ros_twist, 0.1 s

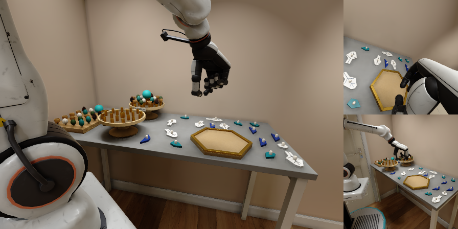R 566 30 236, 0 0 -100, 100 2 0, 10, tips 25 44 155, 25 89 157, 9 62 105, -14 57 94, -30 56 85. Base. Camera 52 -300 361, 68 66 -32, 70 -71 3

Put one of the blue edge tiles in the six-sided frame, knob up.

twist: {linear: {x: 0.003, y: 0.211, z: -0.089}, angular: {x: 0.00, y: 0.00, z: 0.00}}
gripper: {position: 0.010}
thumb: {thumb_x: 0.000, thumb_y: 0.000, thumb_z: 0.000}
index: {index_x: 0.000, index_y: 0.000, index_z: 0.000}
middle: {middle_x: 0.000, middle_y: 0.000, middle_z: 0.000}
ring: {ring_x: 0.000, ring_y: 0.000, ring_z: 0.000}
little: {little_x: 0.000, little_y: 0.000, little_z: 0.000}
cmd_vel: {linear: {x: 0.000, y: 0.000}, angular: {z: 0.00}}
